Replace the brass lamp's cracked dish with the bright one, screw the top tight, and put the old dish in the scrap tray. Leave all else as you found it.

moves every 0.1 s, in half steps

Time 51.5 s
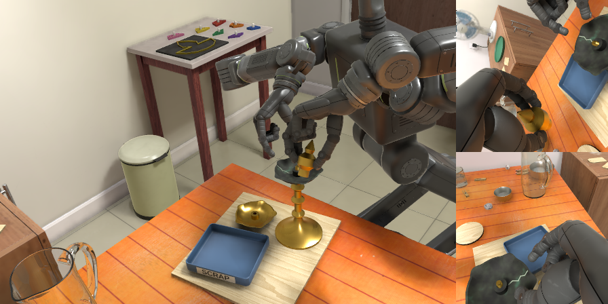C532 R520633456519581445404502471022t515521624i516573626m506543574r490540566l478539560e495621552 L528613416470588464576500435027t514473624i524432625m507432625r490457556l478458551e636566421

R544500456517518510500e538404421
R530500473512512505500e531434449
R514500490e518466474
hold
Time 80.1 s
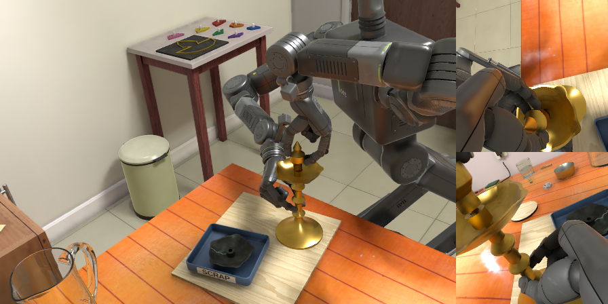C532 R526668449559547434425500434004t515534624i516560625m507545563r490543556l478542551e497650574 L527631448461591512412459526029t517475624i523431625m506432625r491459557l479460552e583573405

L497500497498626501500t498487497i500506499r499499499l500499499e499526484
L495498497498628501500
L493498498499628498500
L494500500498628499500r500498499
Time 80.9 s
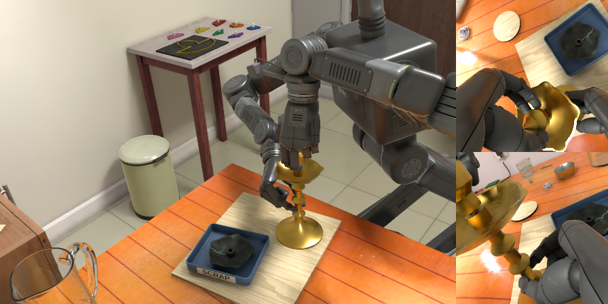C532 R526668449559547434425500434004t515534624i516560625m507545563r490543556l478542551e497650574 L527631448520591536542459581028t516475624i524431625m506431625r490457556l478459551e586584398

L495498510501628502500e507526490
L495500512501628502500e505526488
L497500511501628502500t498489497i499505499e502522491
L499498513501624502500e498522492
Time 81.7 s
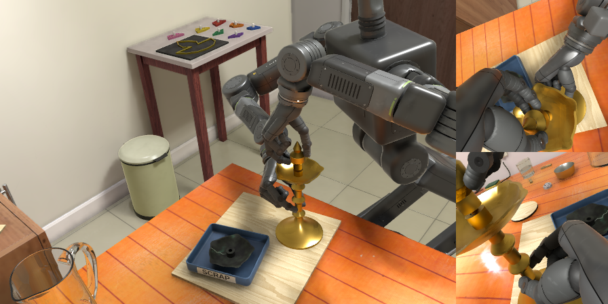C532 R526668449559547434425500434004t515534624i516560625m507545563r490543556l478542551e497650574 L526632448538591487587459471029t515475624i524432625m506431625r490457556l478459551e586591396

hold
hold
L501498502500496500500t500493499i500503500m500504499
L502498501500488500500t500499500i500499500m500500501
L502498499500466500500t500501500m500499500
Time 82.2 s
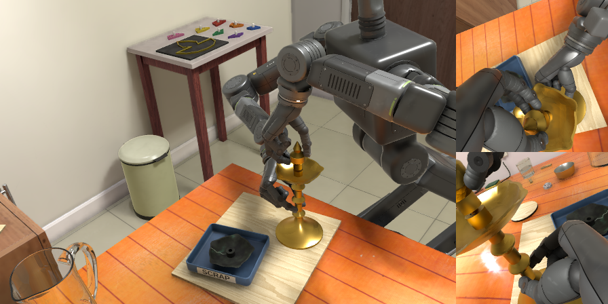C532 R526668449559547434425500434004t516534624i516560625m507545563r490543556l478542551e497650574 L526632448539591488587459473030t515476624i524431626m506431626r490457556l478459551e586591396

L501500498500440500500t500501500i500498500m500498500
L501500496500410500500t501502500i500498500m500498499e504496501
L503498495500388500500t501503500i500497500m500498500
L504498493500376500500
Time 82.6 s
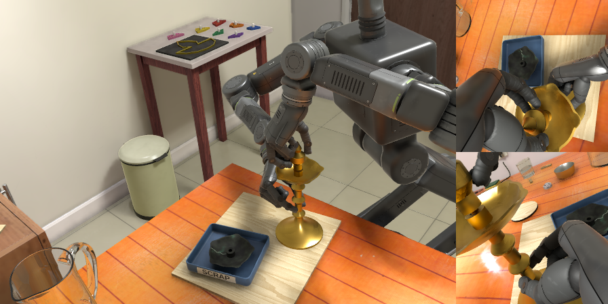C532 R526668449559547434425500434004t515534624i516560625m507545563r490543556l478542551e497650574 L526632448539591512588459525035t515478624i524429625m506428625r490457556l478459551e587590396

L507496494498372499500m500499500r500501502l500501501e498474509
L507498496498370499500m500499500r500501504l500501503e491474511
L508498498500372500500r500503505l501503504e489474513
L510498499500370500500r500501506l501501505e489474513
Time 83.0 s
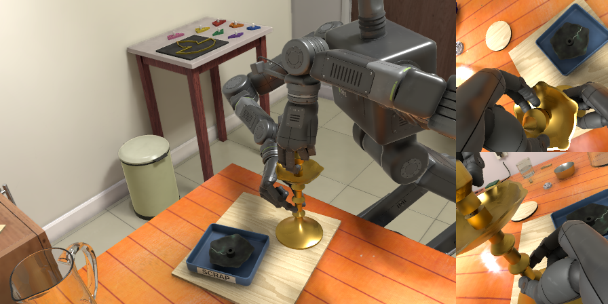C532 R526668449559547434425500434004t516534624i516560625m507545563r490543556l478542551e497650574 L527632448516591538535459584038t515480624i524427625m506427625r490459560l478460554e586585398

L511496501500372500500e488470516
L509496504498372501500r500499503l500500502e487468518
L510498505500372500500r500500502l500500502e489468520
L510498507500370500500r500500502e488472518
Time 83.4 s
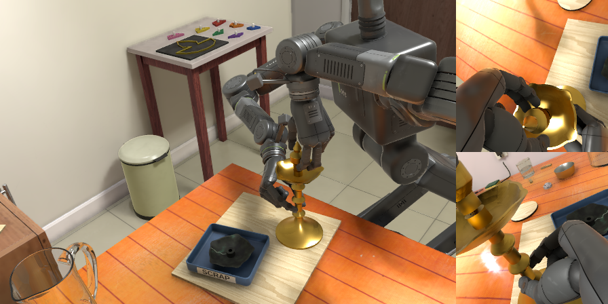C532 R526668449559547434425500434004t516534624i516560625m507545563r490543556l478542551e497650574 L527632448480591536457459580038t515480624i524427625m506427625r490459564l479461558e584578401

L509498508500372500500l500500502e492474517
L505498509500372500500r500501501e494476516
L503498510500372500500e498478515
L503496510500372500500e502478514
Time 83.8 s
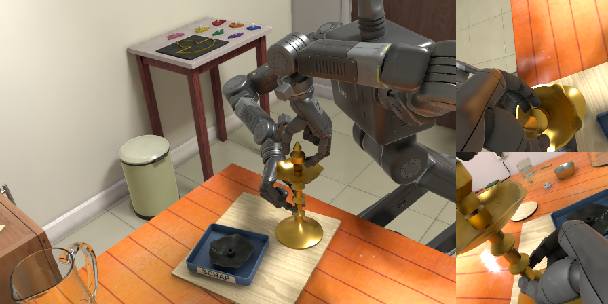C532 R526668449559547434425500434004t516534624i516560625m507545563r490543556l478542551e497650574 L527632448460591507410459517038t515480624i524427625m506427625r490460566l478461559e583573405

L501498512500372500500e507480510
L499498511500372500500e511482509
L497498511500372500500e515482510
L496498509500372500500e519480509
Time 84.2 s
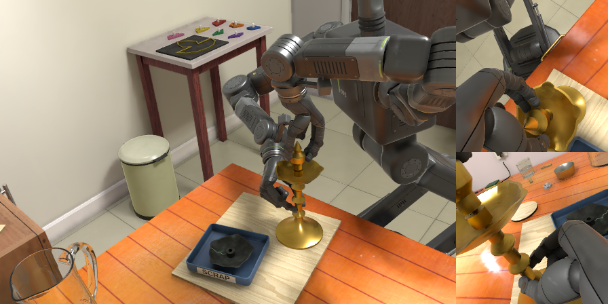C532 R526668449559547434425500434004t516534624i516560625m507545563r490543556l478542551e497650574 L527632449469591473431459440038t515480624i524427625m506427625r490460566l478461559e584569407

L494496508500372500500e524478510
L493496504501372502500e529476515
L492498502501372502500e533472520
L492498502500372500500e534466526
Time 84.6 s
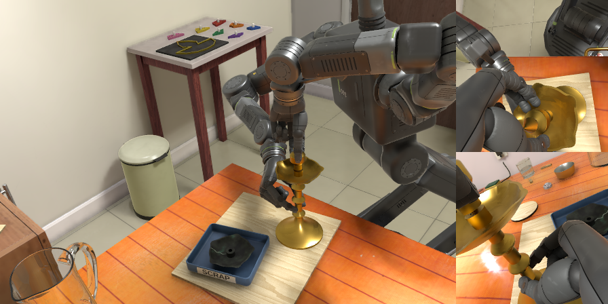C532 R526668449559547434425500434004t516534624i516560625m507545563r490543556l478542551e497650574 L527632449502591459503459409038t515480624i524427625m506427625r490460566l478461559e590564411

L494496500500376500500e531460535
L496498499500390500500
L496496499498410501500
L498498501500446500500
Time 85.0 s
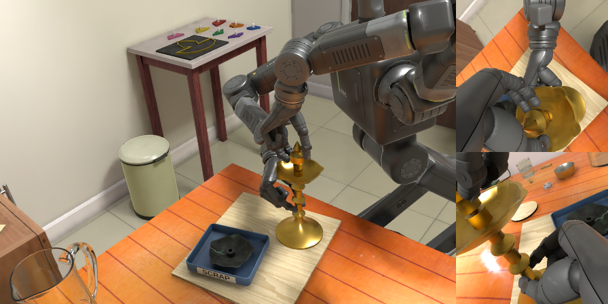C532 R526668449559547434425500434004t515534624i516560625m507545563r490543556l478542551e497650574 L526632449530591472566459437038t515480624i524427625m506427625r490460566l478461559e595555418

hold
hold
hold
hold
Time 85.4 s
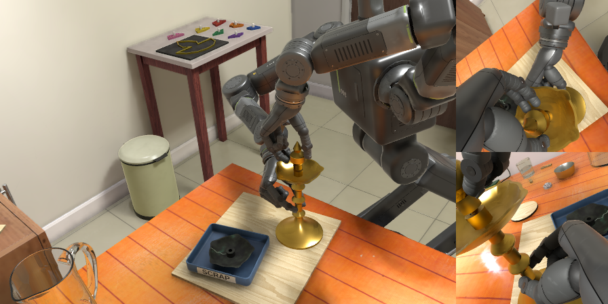C532 R526668449559547434425500434004t515534624i516560625m507545563r490543556l478542551e497650574 L526632448532591475571459443038t515480624i524427625m506427625r490460566l478461559e596554420

L503498503498506501500t500495500i500505500m500505500
L503498503498516501500
L506498505500542500500e490524474
L506498505500568500500i499501499m500501499
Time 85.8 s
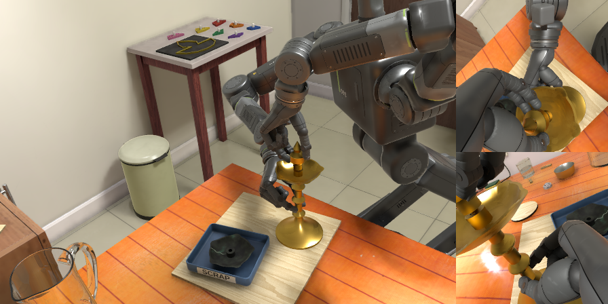C532 R526668449559547434425500434004t516534624i516560625m507545563r490543556l478542551e497650574 L527632449527591469559459430031t516477625i524431626m506430626r490460566l478461559e595556418

L508498506500596500500t500492498i499503499m500503498r500499498l501499498
L510498505500616500500t500486497i499505499m500506498r500500497
L512498505500624500500i499506499l501499497e467542466
L511498503500628500500t500486497i499507499m500507498r500500497e469538471
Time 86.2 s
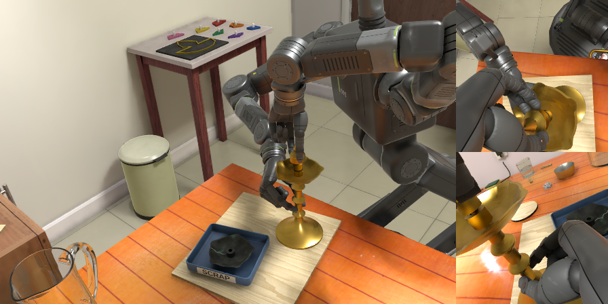C532 R526668449559547434425500434004t515534624i516560625m507545563r490543556l478542551e497650574 L527632449496591459491459409029t516476624i523432625m506431625r490460563l479460557e590564410

L510498499502626499500r500500497l500500498e471532479
L508498498502626499500r500500497l500500498e475526486
L507498496500626500500r500500497l500500498e478522488
L507498496500628500500e480522489
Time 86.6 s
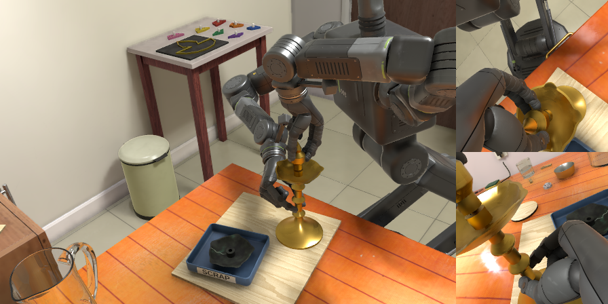C532 R526668449559547434425500434004t515534624i516560625m507545563r490543556l478542551e497650574 L528632448466591477424459449029t516475624i523432625m506432625r491460560l479460554e585570407

L505498494499628498500t499487497i500506498m500506498r500499497l500499498e485518490
L503498495499626498500t498488497l500499498
L500498494500626500500m500505498l500499498
L498498494500626500500i499506499r499499499l500499498e498524486
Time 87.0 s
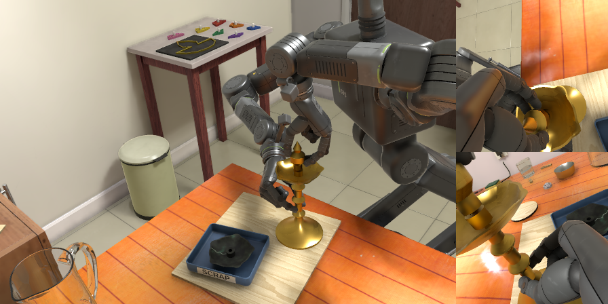C532 R526668449559547434425500434004t516534624i516560625m507545563r490543556l478542551e497650574 L528632448461591512412459525029t516475624i524432625m506431625r491459557l478459552e583573405

L496498495498628501500t498487497m500506498
L495498497498628501500i499507499m500507498r499499499
L496498499500628500500r500499499e507528481
L494498500500628500500
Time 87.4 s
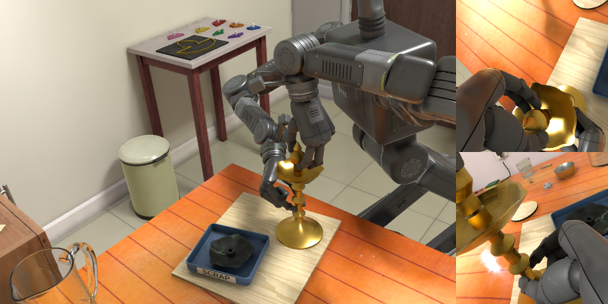C532 R526668449559547434425500434004t515534624i516560625m507545563r490543556l478542551e497650574 L527632447484591538464459584029t516475624i524431626m507431625r490458556l478458551e584579401

L492498502498628501500t498489497i499506498m499506498
L493498504498626501500t498490497r500499500e510530485
L493498506500628500500t498491498i499505499e510536483
L494498508501626502500t498490498i499507499
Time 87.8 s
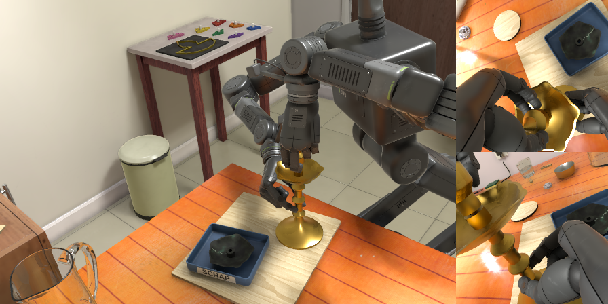C532 R526668449559547434425500434004t516534624i516560625m507545563r490543556l478542551e497650574 L527632448520591536542459581029t516475624i524431625m506431625r490457556l478458551e586585398

L495498510501628502500t498488497m500507498
L497498511501628502500t498487497
L497498511501628502500t499488497i499507498e502524491
L499498511501624502500t499489497e494524493
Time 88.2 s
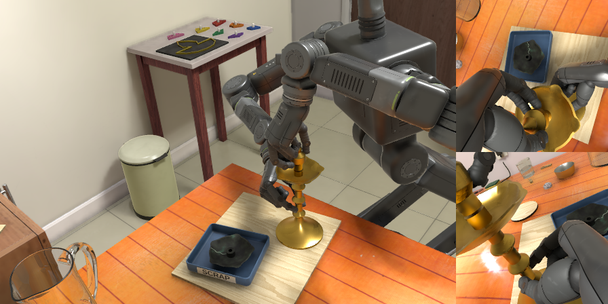C532 R526668449559547434425500434004t516534624i516560625m507545563r490543556l478542551e497650574 L526632448540591508589459518029t516475624i524432625m506431625r490457556l478458551e587589396

L501500510501610502500e493518496
L503498510501590502500e493512498
L502498506501554502500
Lt499487497
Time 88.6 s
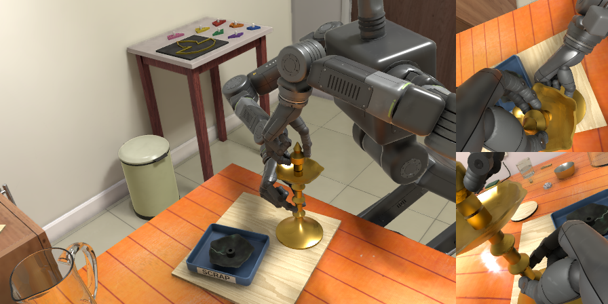C532 R526668449559547434425500434004t516534624i516560625m507545563r490543556l478542551e497650574 L526632448539591487587459471029t516475624i524432625m506431625r490457556l478458551e585592395

hold
hold
L501498502500496500500t499493499i499503499m500504499
L501498502500488500500t501500500i500500501m500501500
L500498500500466500500t500501500i500499500m500499500
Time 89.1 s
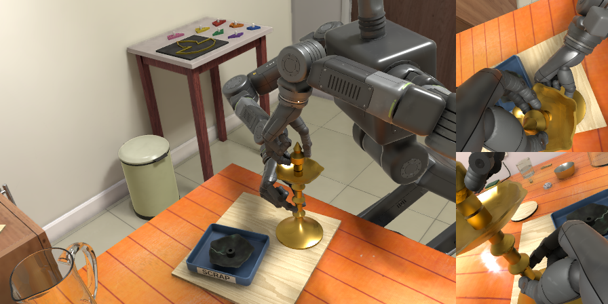C532 R526668449559547434425500434004t516534624i516560625m507545563r490543556l478542551e497650574 L526632448539591488587459474030t515476624i524431625m506431626r490457556l478458551e586592395

L501498498500442500500t500501500i500498500m500498500
L503498495500410500500t500502500i500498500m500498500
L502498493500386500500i500497500m500497500e507488502
L504498493498374501500
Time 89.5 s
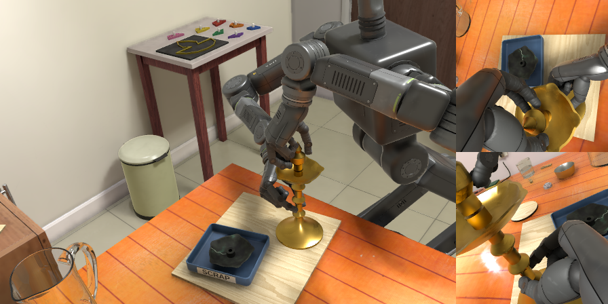C532 R526668449559547434425500434004t516534624i516560625m507545563r490543556l478542551e497650574 L527632448539591511588459525035t515478624i524429626m506428626r490457556l478458551e587590396

L505498494498372501500r500501501l500501501
L508496498500370500500t500501500i500499500r500500503e493476510
L510496499500372500500r500501504l501502505e489478512
L510498499500372500500r500503504l500501504e487474514
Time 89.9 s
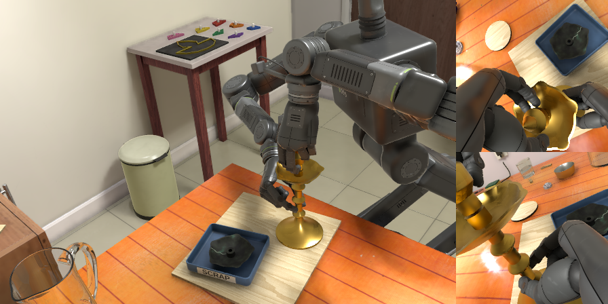C532 R526668449559547434425500434004t516534624i516560625m507545563r490543556l478542551e497650574 L527632448516591538536459584037t515479624i524427626m506427626r490458559l478459553e586585398

L510498499500372500500r500502506l501501506e488470516
L509498504500370500500e486470517
L510498505499372498500l501501503e487470518
L508498506499370498500r500500502e488470518
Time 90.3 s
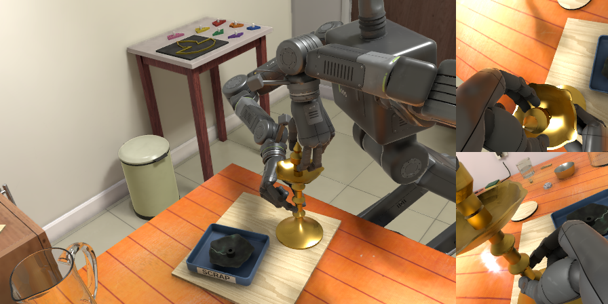C532 R526668449559547434425500434004t516534624i516560625m507545563r490543556l478542551e497650574 L527632448481591536457459580037t515479624i524427626m506427626r490460564l479461558e584579401

L507496509500372500500l500500501e492472517
L507498510500372500500e496476516
L505498511500372500500e499478513
L503498510500372500500e503480512
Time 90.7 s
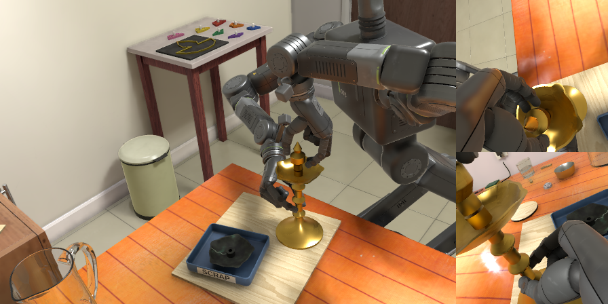C532 R526668449559547434425500434004t516534624i516560625m507545563r490543556l478542551e497650574 L528632448460591507410459516037t515479624i524427626m506427626r490460566l479461559e583574404

L501496510500372500500e507480510
L499498511500372500500e511484509
L496496509500370500500e515484510
L494498508500372500500e519482509
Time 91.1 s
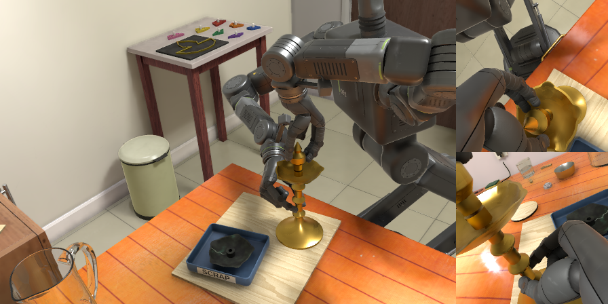C532 R526668449559547434425500434004t516534624i516560625m507545563r490543556l478542551e497650574 L527632449469591473431459440038t515479624i524427626m506427626r490460566l479461559e584570407

L494498508500372500500e524480510
L493498506500372500500e527476513
L493498504498372501500e530474516
L492496502498372501500
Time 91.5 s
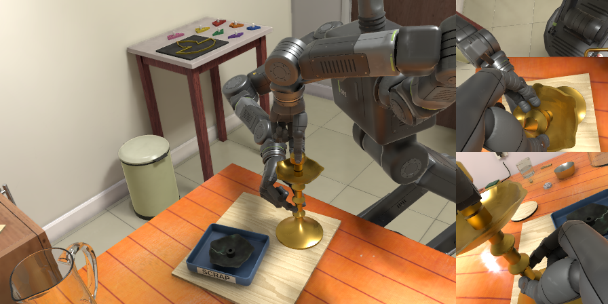C532 R526668449559547434425500434004t516534624i516560625m507545563r490543556l478542551e497650574 L527632449502591459503459409038t515479624i524427626m506427626r490460566l479461559e589565410

L494498500500374500500
L496498499501390502500
L498498499501412502500
L498496499498448501500
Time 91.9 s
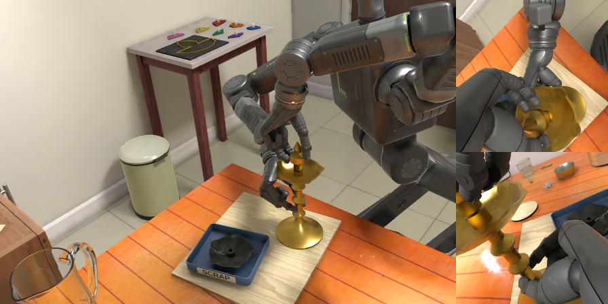C532 R526668449559547434425500434004t516534624i516560625m507545563r490543556l478542551e497650574 L527632449529591472566460437038t515479624i524427626m506427626r490460566l479461559e595556417

L500496500500480500500e504494505
L501498502
hold
hold
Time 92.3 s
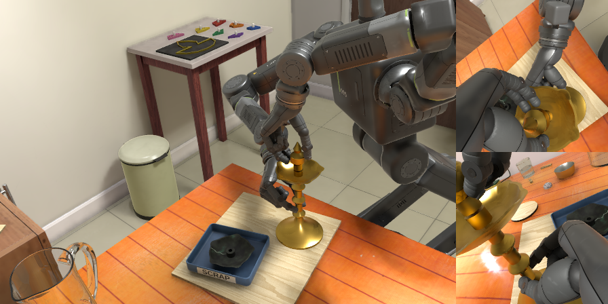C532 R526668449559547434425500434004t516534624i516560625m507545563r490543556l478542551e497650574 L527632448532591475571460443038t515479624i524427626m506427626r490460566l479461559e596556418

hold
L503498503498506501500t500497500i500503500m500503500
L503498503498516501500t500495500i500506500m500506500
L504498505500542500500
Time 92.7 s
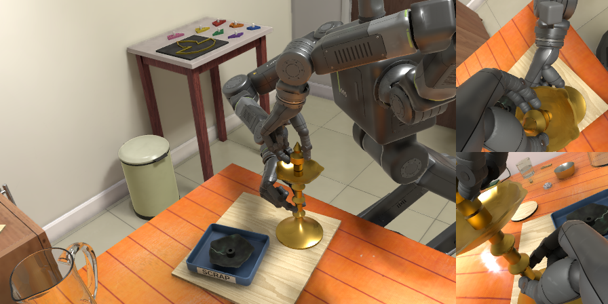C532 R526668449559547434425500434004t516534624i516560625m507545563r490543556l478542551e497650574 L527632449530591472567459438032t515477624i524431626m506430626r490460566l479461559e596556417

L506498507500568500500i499501499m500501499
L508498506500596500500t500492498i499502499m500502498r500500498l500500498e474542462
L510498505500614500500t500486497i499505499m500505498r500500497e469546463
L509498504500624500500l501500497e466542470
